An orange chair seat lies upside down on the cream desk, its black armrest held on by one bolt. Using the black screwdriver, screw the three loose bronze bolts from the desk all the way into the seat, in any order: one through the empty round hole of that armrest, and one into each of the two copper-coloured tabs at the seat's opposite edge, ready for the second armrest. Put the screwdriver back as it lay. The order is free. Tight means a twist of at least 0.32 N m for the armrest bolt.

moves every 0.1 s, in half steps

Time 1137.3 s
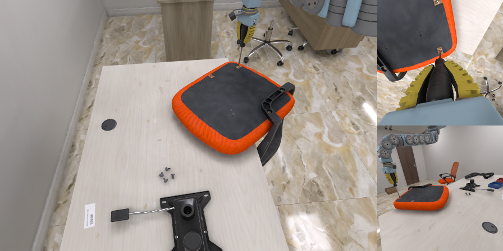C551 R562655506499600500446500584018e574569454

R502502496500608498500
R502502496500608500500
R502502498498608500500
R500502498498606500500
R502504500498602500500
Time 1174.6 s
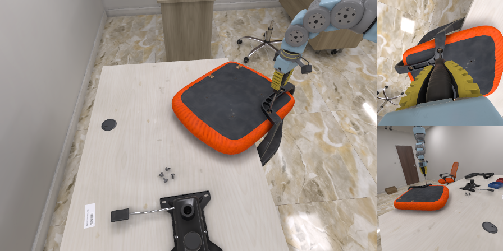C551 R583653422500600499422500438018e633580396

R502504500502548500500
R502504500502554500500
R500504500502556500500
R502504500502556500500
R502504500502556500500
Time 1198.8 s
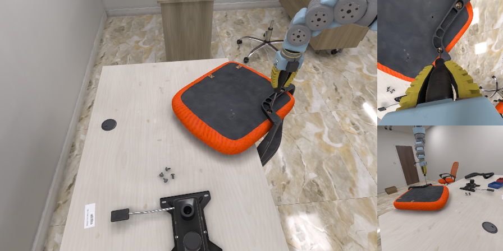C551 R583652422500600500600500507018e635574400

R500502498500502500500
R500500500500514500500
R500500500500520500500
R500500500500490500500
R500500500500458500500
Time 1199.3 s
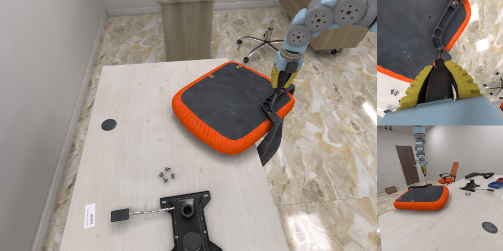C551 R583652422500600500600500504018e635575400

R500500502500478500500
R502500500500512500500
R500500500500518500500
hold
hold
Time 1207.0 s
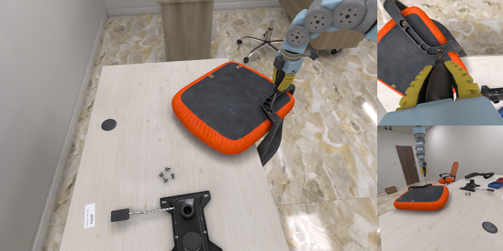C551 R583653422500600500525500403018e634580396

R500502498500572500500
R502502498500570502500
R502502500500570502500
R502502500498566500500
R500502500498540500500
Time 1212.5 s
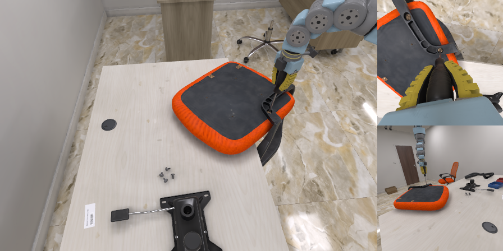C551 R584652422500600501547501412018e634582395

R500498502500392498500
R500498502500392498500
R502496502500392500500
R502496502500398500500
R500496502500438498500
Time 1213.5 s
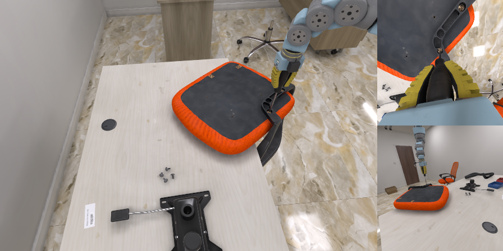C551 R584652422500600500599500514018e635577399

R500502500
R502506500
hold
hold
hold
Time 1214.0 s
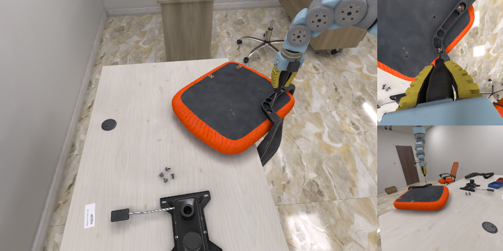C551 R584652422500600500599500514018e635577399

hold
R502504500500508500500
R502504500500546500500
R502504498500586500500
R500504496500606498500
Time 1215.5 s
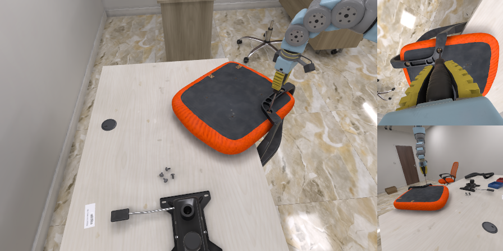C551 R583652422500600499426500432018e633580395

R500500502502610500500
R498500502502608500500
R498500504500608500500
R500500504500608502500
R502500502502608500500
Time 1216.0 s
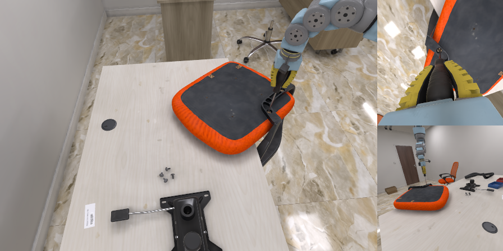C551 R583652422499600500405500530018e632578394

R500500500502608500500
R500500502500608500500
R504500502500608500500
R504500502500600500500e491478489
R502500498500560500500
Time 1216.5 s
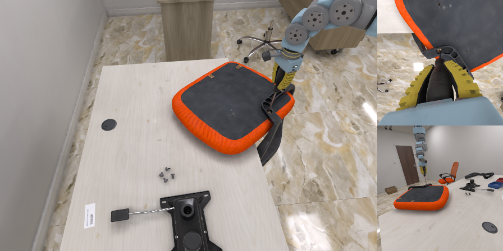C551 R583652423499600500466500594018e630573392

R502500498500520498500
R500500500
hold
hold
R500496500
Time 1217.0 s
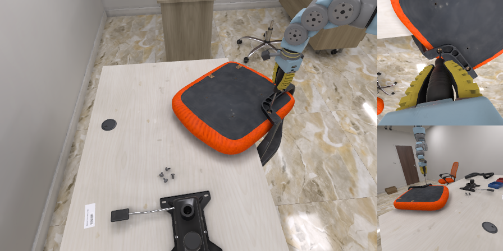C551 R583652423500600499475500597018e629572392

R500494500502494500500
R500496498502466500500
R502496496500436500500
R502498500500420500500
R502502502500412500500
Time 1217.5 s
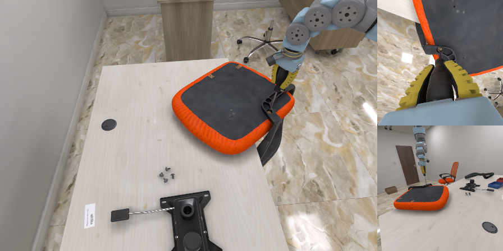C551 R584651422500600501437499578018e631577392

R502500502498414500500
R500498502498422500500
R498500502500454500500
R500500502500486500500
hold
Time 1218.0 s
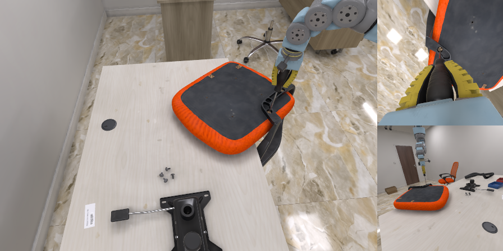C551 R584651423500600500406500534018e633579394

hold
R498502498500510500500
R498502498500520500500
R496500496500522500500
R496500498500520500500
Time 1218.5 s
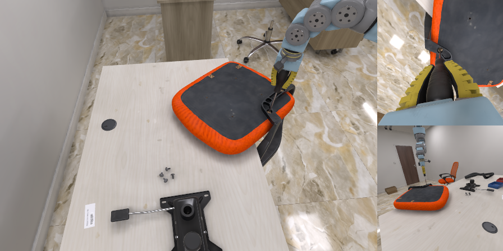C551 R584652422500600500411500545018e632578393

R498500498500514500500
hold
hold
hold
R498500500
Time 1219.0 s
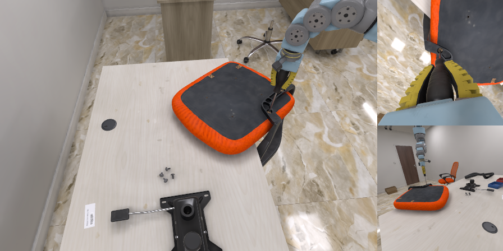C551 R583652422500600500414500550018e632578393

hold
R498500502
R500504502
hold
hold
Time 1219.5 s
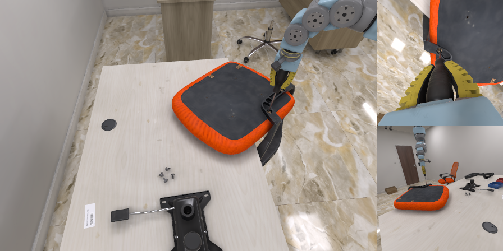C551 R583652422500600500414500550018e631577393

R504502498
R504500498
hold
R500500500500500500500
R500502500
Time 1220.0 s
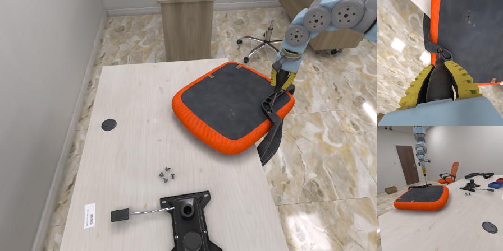C551 R584652422500600500414500550018e632578393

hold
hold
R498500500
R496500500
hold
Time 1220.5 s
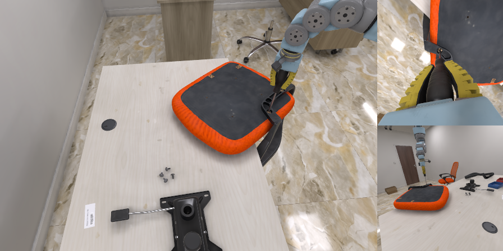C551 R583652422500600500414500550018e631578393

hold
R500502500
R500502500500502500500
R500502500500514500500
R502502500500520500500
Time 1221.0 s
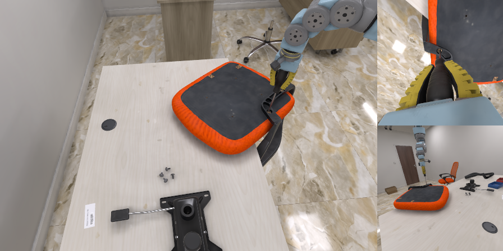C551 R583652422500600500416500554018e631577393

R500502500500490500500
R500502498502460500500
R500502498502478500500
R502502500500510500500
R500502502498516500500
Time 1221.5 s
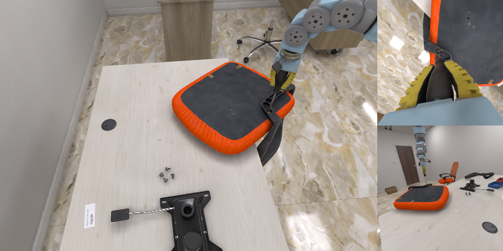C551 R583652422500600500412500547018e631578393

hold
hold
R502502498
hold
R500500500
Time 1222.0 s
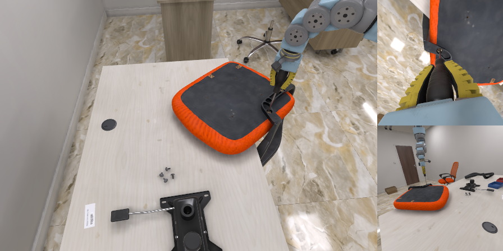C551 R583652422500600500414500550018e631578393

R500498500
R502498500
R504498500
hold
hold
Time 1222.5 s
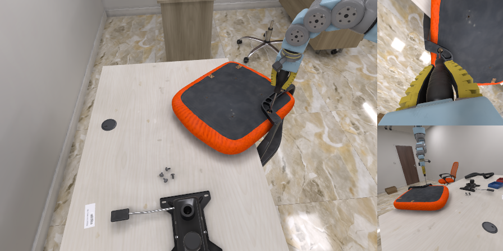C551 R584652422500600500413500550018e632578393

R498498500
hold
hold
hold
R498500500
R498502500
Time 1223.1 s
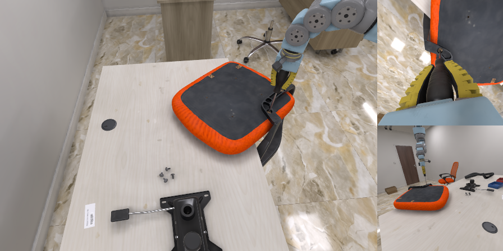C551 R583652422500600500413500550018e632578393

hold
hold
R502502500
hold
hold
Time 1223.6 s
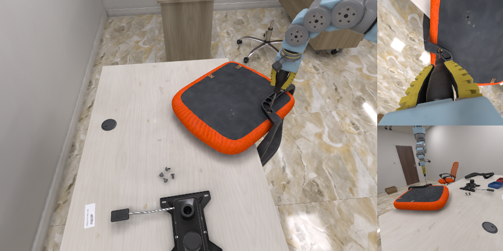C551 R583652422500600500413500550018e632579393

hold
R502500500
hold
hold
R500502500
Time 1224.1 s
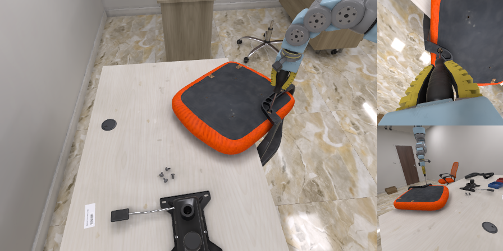C551 R584652422500600500413500550018e632579393

R500502500500508500500
R500502500500522500500
R500502500502508500500
R502502498502468500500
R502502500500464500500
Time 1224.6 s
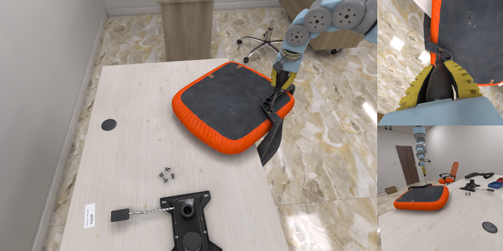C551 R584652422500600500412500548018e632579393

R500502502500498500500
R500502500500516500500
hold
R500502500500504500500
hold
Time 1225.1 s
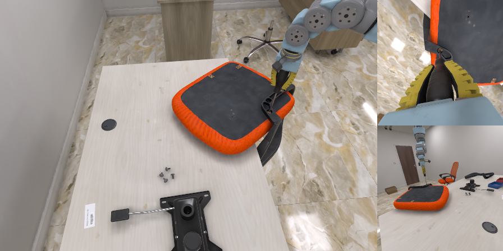C551 R583652422500600500414500550018e632579393

hold
R500502500
R498500500
hold
R500502500
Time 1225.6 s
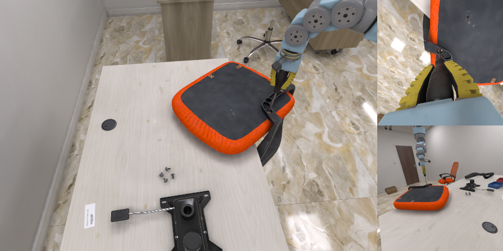C551 R583652422500600500414500550018e631578393

hold
R500502500500502500500
R500502500500514500500
R502502500500520500500
R502502500500488500500
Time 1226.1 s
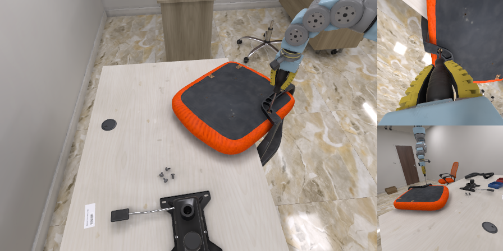C551 R583652422500600500418500558018e631577393

R500502500502458500500
R500502500500478500500
R502502500500512500500
R502502500500516500500
R500502500500506500500
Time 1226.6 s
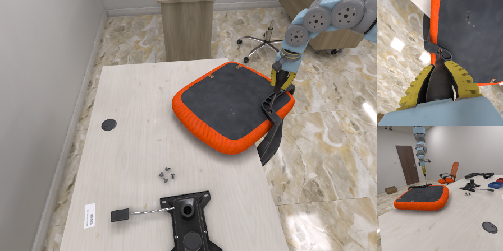C551 R583652422500600500413500550018e632578393

hold
hold
hold
R502500498
hold
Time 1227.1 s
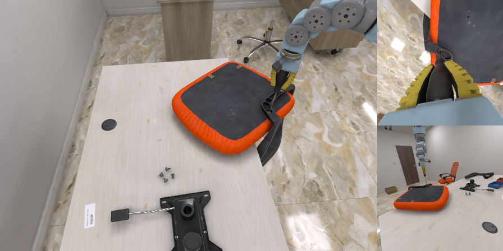C551 R583652422500600500414500550018e632578393

hold
R500502500
R500502500
hold
hold
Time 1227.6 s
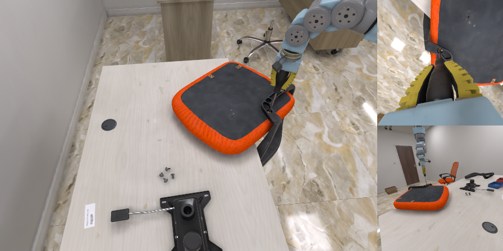C551 R583652422500600500413500550018e632579393

hold
R500500500
hold
R498500500
R498502500
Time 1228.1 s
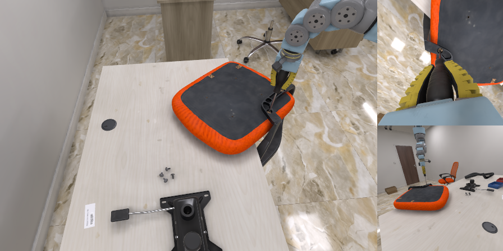C551 R583652422500600500413500550018e632578393

hold
hold
hold
R502500502
hold
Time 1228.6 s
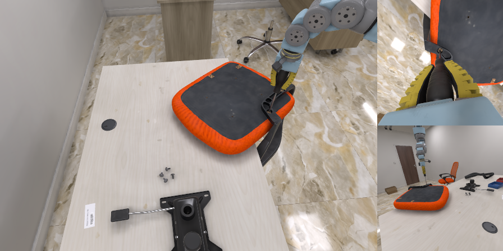C551 R583652422500600500413500550018e632578393

R500502502
hold
R500502500502502500500
R502502500500514500500
R500502500500520500500
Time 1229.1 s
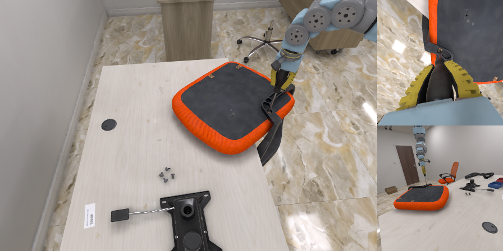C551 R583652422500600500417500556018e632578393

R500502500500490500500
R502502498500460500500
R502502500500480500500
R500502500500512500500
R500502502500516500500
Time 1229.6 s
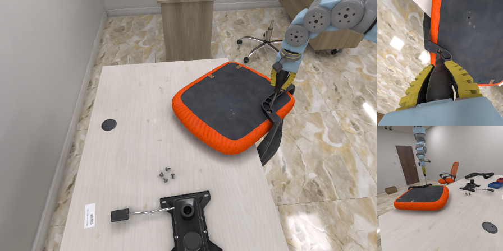C551 R583652422500600500413500549018e632578393

hold
R500502500
hold
hold
hold
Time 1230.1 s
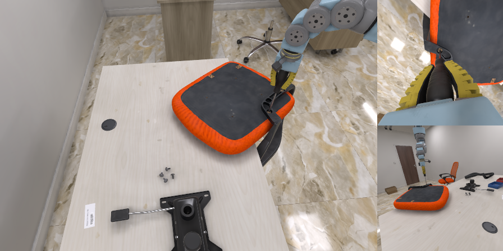C551 R583652422500600500414500550018e632578393

R502500498
hold
hold
R498502500
R500502500500502500500
